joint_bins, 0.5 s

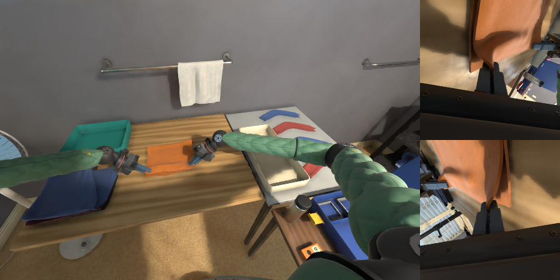R joints 53 44 -78 102 104 -48 33, 683 -33 813, -12 76 -64, 3 -64 -77, 3. L joints 78 56 -111 102 -44 40 5, 683 199 813, -11 -76 -64, -3 -64 76, 3. Torso joints 729. Base. Camera 145 -16 1493, 71 -15 -69, -21 -98 0

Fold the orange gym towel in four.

127 129 127 131 126 130 130 8 128 131 127 133 125 126 130 8 128 128 128 128
